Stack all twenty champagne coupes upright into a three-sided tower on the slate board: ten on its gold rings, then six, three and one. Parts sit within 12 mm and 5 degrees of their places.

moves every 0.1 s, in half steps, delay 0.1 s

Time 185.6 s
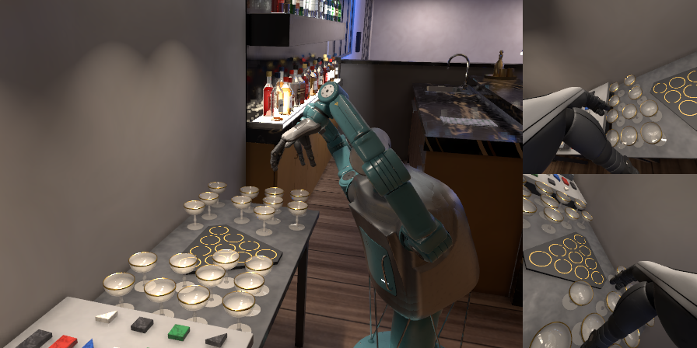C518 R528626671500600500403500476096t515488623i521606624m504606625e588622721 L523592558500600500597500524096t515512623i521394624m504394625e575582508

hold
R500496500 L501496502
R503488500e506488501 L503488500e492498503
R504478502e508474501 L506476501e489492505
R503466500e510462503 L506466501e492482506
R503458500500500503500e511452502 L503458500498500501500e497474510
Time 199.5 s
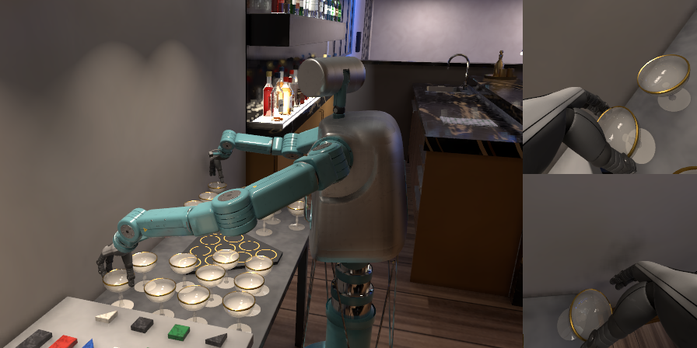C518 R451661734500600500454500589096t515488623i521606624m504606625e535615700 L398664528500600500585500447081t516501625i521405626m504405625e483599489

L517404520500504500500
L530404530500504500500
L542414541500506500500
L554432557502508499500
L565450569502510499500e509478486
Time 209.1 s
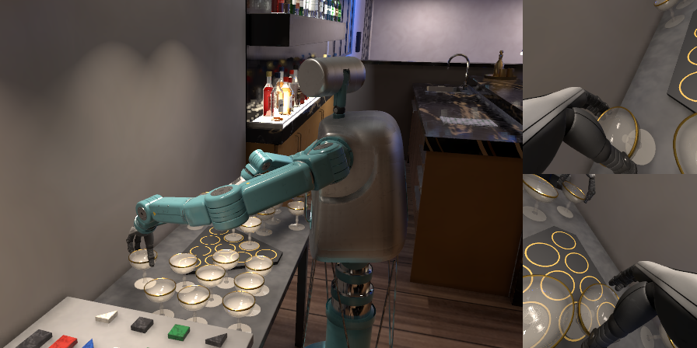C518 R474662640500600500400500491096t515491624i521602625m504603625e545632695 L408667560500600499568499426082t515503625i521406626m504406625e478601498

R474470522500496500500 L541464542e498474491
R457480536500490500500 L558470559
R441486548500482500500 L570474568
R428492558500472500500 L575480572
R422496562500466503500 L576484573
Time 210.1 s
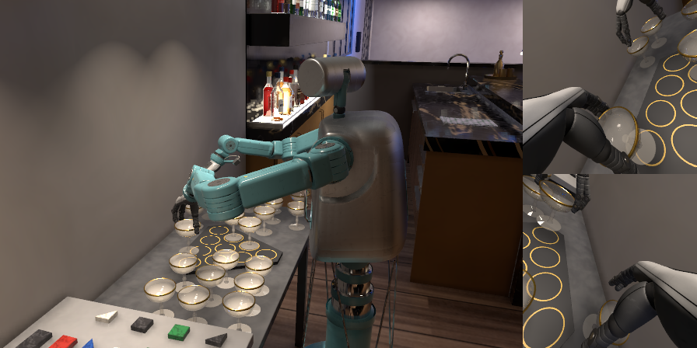C518 R442657665501600500413500450096t515491624i521602625m504603625e529616694 L442656594500600499568500427082t515503625i521406626m504406625e474598507

R452514540501486502500 L579498574e483512562
R470516527501492502500 L575504572
R485516516 L570508568
R494512509 L559516556
L544522542
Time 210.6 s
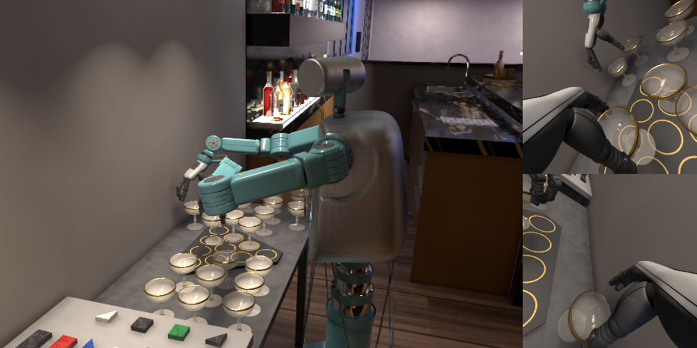C518 R433660673500600500419500442096t515491624i521602625m504603625e522613688 L462657613500600499568499427082t515503625i521406626m504406625e471603523

L525524524
L511520512
L502514503
hold
hold
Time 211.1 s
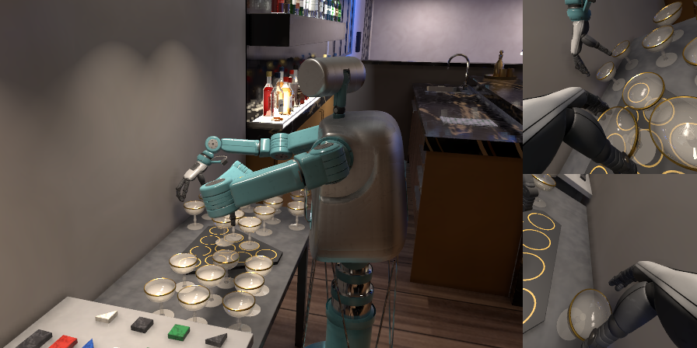C518 R433661673500600500418500442096t515491624i521602625m504603625e522613688 L467662618500600499568499427082t515503625i521406626m504406625e472607527

hold
R500514497 L503508500
R500528497 L504518502
R499538498 L504522502
R499536498t500503500i500499500m500497500 L501520502
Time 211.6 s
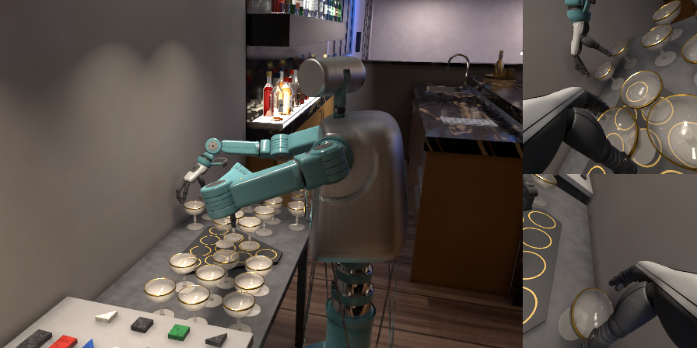C518 R433665673500600500418500442096t515491624i521602625m504603625e521614686 L467664618500600499568499426082t515503625i521406626m504406625e472609528

R500530500t500505500i500494500m500492500 L500514500
R500524500t500505500i500491500m500495500 L500510500t499492501i500505500m501503500
R500514500t500505500m500495500 L500506500t500498500i500502500m500501500
R500508500t500501500i500504499m500499500 Lt500501500i500499500m500499500
Rt500507501i500502500m500498500 L500500500i500498500m500498500
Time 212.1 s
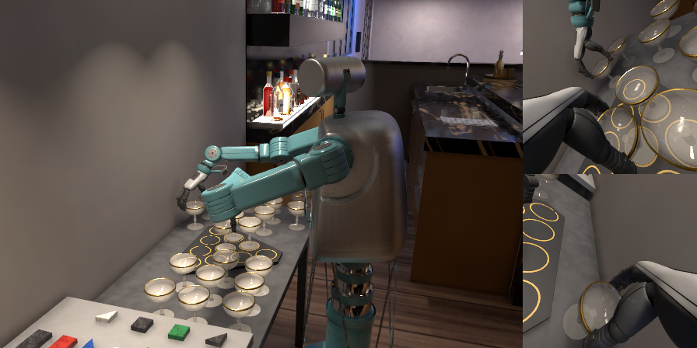C518 R432671673500600500418500442084t515496624i521594626m504596625e521616684 L468667618500600499568499426083t515504625i521406626m504406625e473610528

Rt500511502i500497501m500497500 Lt500501500i500498500m500498500
Rt500515501i500491501m500494500 Lt500501500i500498501m500497500
Lt500502500i500497501
hold
Rt501512501 Lt500499500
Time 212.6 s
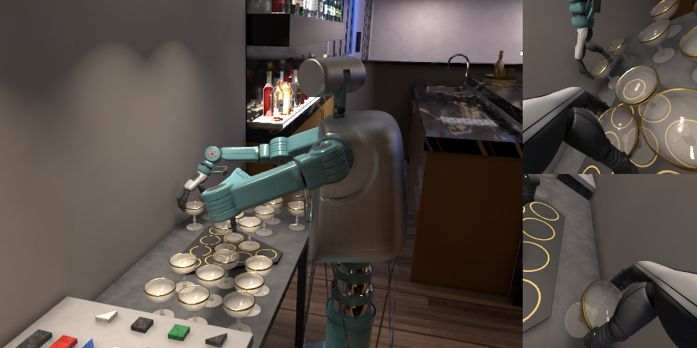C518 R432671673500600500418500442080t515501625i521596626m504595625e521616684 L467667618500600499568499426090t515507625i521400626m504402625e473610528

Lt500498501
hold
R500496500 L500498500
R500486500 L500488500t500497501i499499499e494486502
R502472499 L500476500
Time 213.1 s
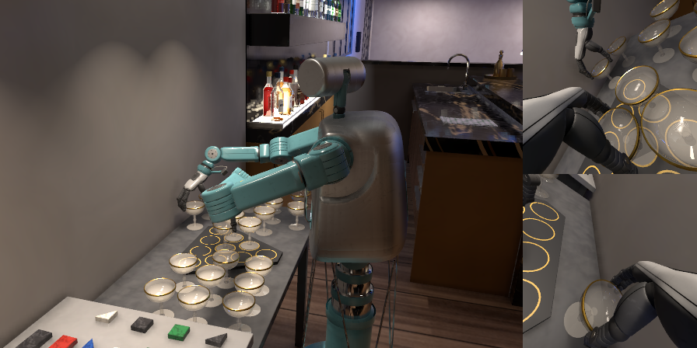C518 R432670673500600500418500442080t515500625i521596626m504595625e521616685 L468666618500600499568499427088t515506625i521403627m504402625e472609528

R505460494 L502466499
R510454480500498500500 L500464493i501497499
R519456459500490500500 L492468479t500502500i501494499m500496500
R530466436500480500500 L483476460t500504499i501493498m500495500
R540478416500470500500e510506507 L474482437498502501500i500494498
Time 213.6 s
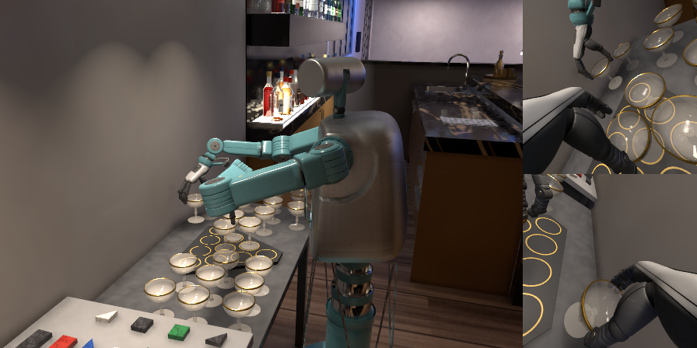C518 R437660664499600500423500436080t515500625i521596626m504595625e524616689 L466658613500600499568499427091t515506625i521401626m504399625e471605523

R547486406500464500500e507506502 L469486421498504501500t500503499i500497499
R548494403499462498500 L464490407500506500500
R544502408499466498500 L461496400499508498500i500499500
R538506423499474498500 L459498396499510498500
R531508440499482498500 L460498398500510500500e541470408
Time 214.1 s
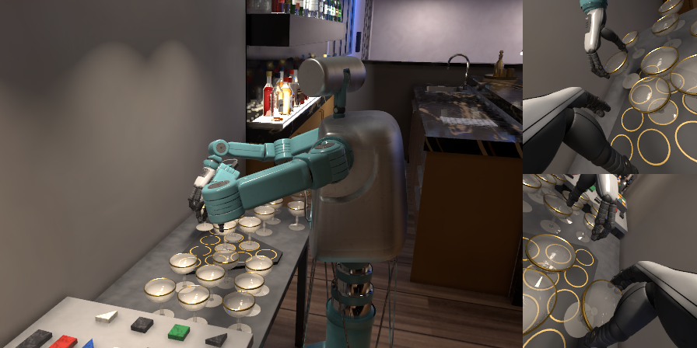C518 R448659641499600500446500416080t515500625i521596626m504595625e525619687 L456656589500600499563499422096t515509624i521397625m504397625e478599498

R520514463 L460498398500510500500e544468418
R509514481500496500500 L459500396500510500500
R502508493 L459502396500510500500
L460504398500510500500
L460504398500510500500
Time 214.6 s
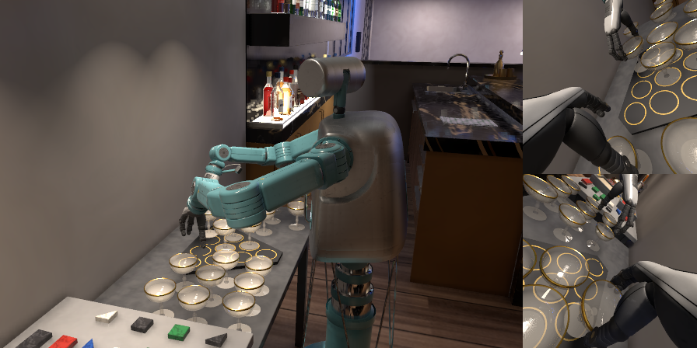C518 R451661635500600500450500414080t515500625i521596626m504595625e525621686 L445656561500600500556500417096t515509624i521397625m504397625e491592478

L459504396499510498500
L459506396497510500500
L460506398498510501500
L462506401500508500500
L465508409500508500500
